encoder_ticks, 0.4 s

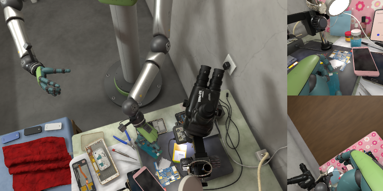R joints 46 52 -65 89 18 35 114, 577 -123 294, -5 100 -4, 91 6 42, 96, tips 15 -12 123, 21 106 124, 4 106 125, -13 107 122, -28 104 102. L joints 45 6 -28 47 -25 -67 110, 764 257 62, 48 -3 -87, -27 -96 -12, 32, tips 15 -14 108, 16 -79 109, 6 -44 74, -10 -40 66, -21 -39 60. Camera 971 298 1095, -42 -9 -90, -16 99 -2
2568,2637,1307,3060,2258,2443,3349,96,15,-12,123,21,106,124,4,106,125,-13,107,122,-28,104,102,2564,2112,1729,2588,1766,1287,3297,32,15,-14,108,16,-79,109,6,-44,74,-10,-40,66,-21,-39,60

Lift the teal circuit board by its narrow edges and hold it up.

2568,2637,1307,3060,2258,2443,3349,96,15,-12,123,21,106,124,4,106,125,-13,107,122,-28,104,102,2602,2095,1724,2486,1779,1357,3274,32,15,-14,108,15,-79,109,6,-43,74,-10,-40,67,-21,-38,60
